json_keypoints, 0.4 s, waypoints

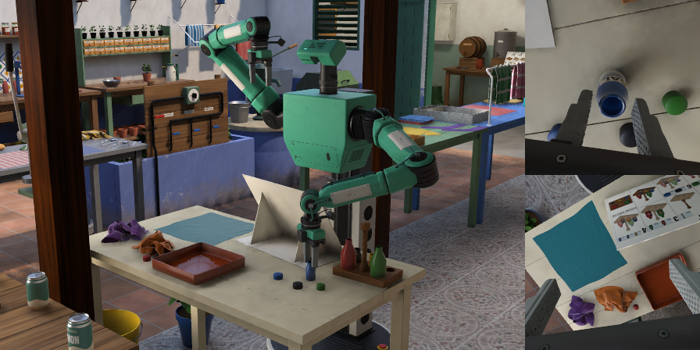R 304 -134 621, -4 0 -100, 30 96 -1, 110. L 530 306 67, -1 0 -100, 35 94 0, 40. Base. Camera 2198 1655 887, -71 -67 -24, -68 73 -1
{"right": {"points": [309.2, -134.4, 741.0, 285.1, -196.0, 621.6, 323.4, -71.8, 620.6]}, "left": {"points": [531.6, 305.5, 186.7, 541.1, 333.9, 66.6, 519.8, 277.3, 66.8]}, "base": [0.0, 0.0, 0.000]}

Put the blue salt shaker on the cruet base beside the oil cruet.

{"right": {"points": [309.3, -134.5, 741.0, 285.1, -196.0, 621.6, 323.5, -71.8, 620.6]}, "left": {"points": [531.6, 304.9, 183.3, 540.8, 332.2, 63.4, 520.6, 278.4, 63.3]}}
